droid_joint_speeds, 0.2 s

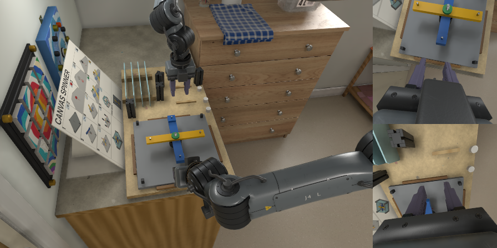R joints 46 46 -105 110 -51 -43 50, 233 -205 946, 0 -1 -100, -100 -4 0, 40. L joints -18 16 -5 94 -63 -35 -23, 279 131 930, 11 -57 -81, -99 -4 -11, 41. Torso joints 787. Base. Camera 373 506 1572, -16 -65 -74, -98 19 4

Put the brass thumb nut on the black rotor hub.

[0.07, 0.65, -0.31, 0.18, 0.62, 0.15, -0.73, 0.54, 0.33, -0.11, -0.05, -0.62, -0.41, 0.49, 0.06, 0.54, -0.004, 0.000, 0.000, 0.00]
